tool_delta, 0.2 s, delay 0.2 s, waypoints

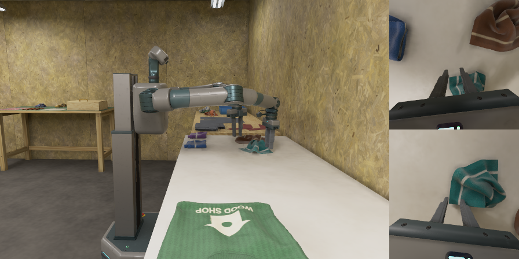R 446 365 1642, -1 100 5, -21 -5 98, 37. L 276 319 1785, 4 100 2, 87 -5 48, 37. Base. Camera 1206, 0 16 99, 100 0 0

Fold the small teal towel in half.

R500498518500499501500 L500500500 B499501499
